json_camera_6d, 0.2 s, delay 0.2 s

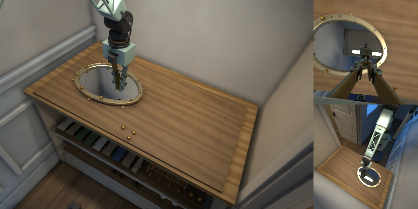R -186 -94 1046, -12 69 72, 86 43 -27, 15. Base. Camera 817, 10 -67 -73
{"arm": {"position": [-0.186, -0.094, 1.046], "rotation": [0.488, -0.589, 0.644, 0.865, 0.425, -0.267], "gripper": 0.015}, "base": [0.000, 0.000, 0.000]}

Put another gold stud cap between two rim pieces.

{"arm": {"position": [-0.128, -0.145, 1.105], "rotation": [0.491, -0.605, 0.627, 0.865, 0.424, -0.269], "gripper": 0.008}, "base": [0.000, 0.000, 0.000]}
